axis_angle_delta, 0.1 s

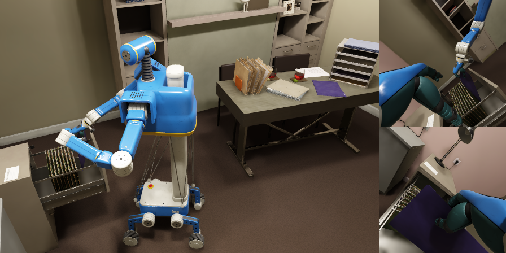R 566 -5 414, 15 -4 -99, 97 20 14, 0, tips 16 38 123, 22 52 125, 5 53 125. L 468 270 612, 18 -33 -93, -45 81 -37, 96, tips 15 12 123, 21 -106 124, 4 -106 125. Base. Camera -279 1597 1629, 5 -83 -56, -100 -5 -1

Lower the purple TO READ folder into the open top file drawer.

right position: 0.1 0.0 -5.2; rotation: -0.06 -0.02 -1.00 0.9; thumb: 0.4 2.3 -1.1; index: -0.2 -1.8 -0.9; middle: 0.0 -1.0 -0.6
left position: 0.0 0.0 0.0
base: 0.0 0.0 0.0
